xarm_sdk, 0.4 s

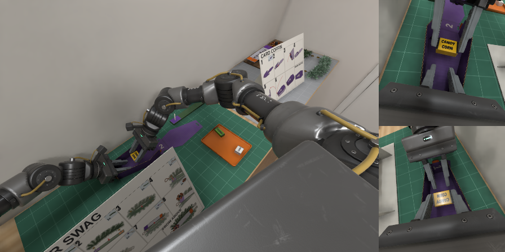R 536 -27 915, -8 67 -74, 99 11 -1, 45. L 530 25 879, 9 -72 -69, -99 -11 0, 30. Base. Head -31 51. Camera 113 -40 1549, 54 -33 -78, -52 -85 0
right.set_servo_cartesian([536.2, -27.0, 915.0, -179.5, -42.1, 96.2])
right.set_gripper_position(348)
left.set_servo_cartesian([529.9, 25.3, 879.0, -179.6, -46.2, -83.7])
left.set_gripper_position(230)
base.move(0.0, 0.0, 0.0)
head.move(-31.5, 51.0)

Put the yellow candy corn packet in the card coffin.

right.set_servo_cartesian([535.0, -11.3, 884.7, -180.0, -41.8, 96.0])
right.set_gripper_position(310)
left.set_servo_cartesian([529.1, 26.9, 870.3, -179.9, -45.2, -83.4])
